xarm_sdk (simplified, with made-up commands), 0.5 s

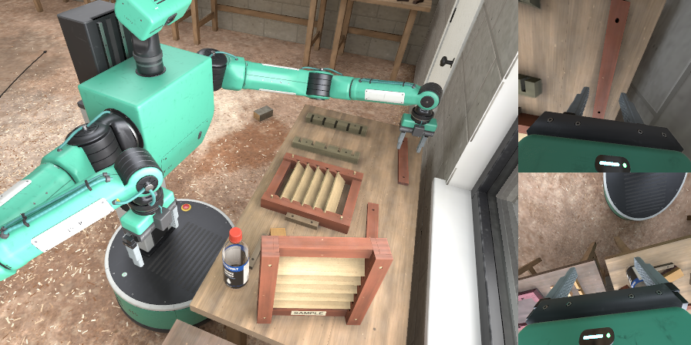R 313 -339 205, 0 0 -100, 0 100 0, 110. L 757 493 79, 0 0 -100, 98 19 0, 58. Base. Camera 717 -672 859, -32 67 -67, 89 46 4
right.set_servo_cartesian([312.7, -338.7, 204.6, -179.9, -0.1, 180.0])
right.set_gripper_position(850)
left.set_servo_cartesian([757.4, 492.5, 79.2, 179.8, -0.1, 101.0])
left.set_gripper_position(449)
base.move(0.0, 0.0, 0.0)

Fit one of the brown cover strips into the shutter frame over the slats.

right.set_servo_cartesian([312.7, -338.6, 204.7, -179.9, 0.0, 180.0])
left.set_servo_cartesian([755.3, 504.0, 54.5, 179.8, -0.2, 101.2])
left.set_gripper_position(387)
